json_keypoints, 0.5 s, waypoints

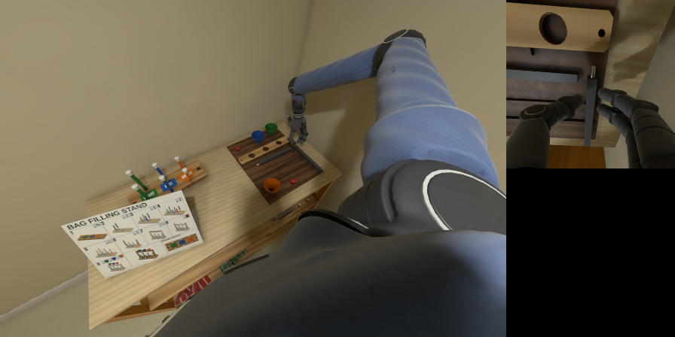R 655 -715 80, -24 -2 -97, 2 -100 1, 24, tips 0 -24 176, 15 22 178, -15 23 178. Base. Head -31 53. Camera 121 -50 868, 51 -31 -80, -52 -85 0
{"arm": {"points": [683.8, -713.1, 196.5, 654.5, -692.9, 79.8, 655.3, -736.9, 80.3], "thumb": [0.0, -23.9, 176.5], "index": [15.2, 22.4, 178.3], "middle": [-15.2, 22.9, 178.2]}, "base": [0.0, 0.0, 0.000], "head": [-0.548, 0.923]}

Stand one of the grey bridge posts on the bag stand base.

{"arm": {"points": [681.2, -716.2, 153.3, 651.5, -694.1, 37.0, 652.4, -738.3, 36.8], "thumb": [0.0, -24.4, 176.6], "index": [15.2, 22.5, 178.5], "middle": [-15.2, 23.0, 178.1]}}
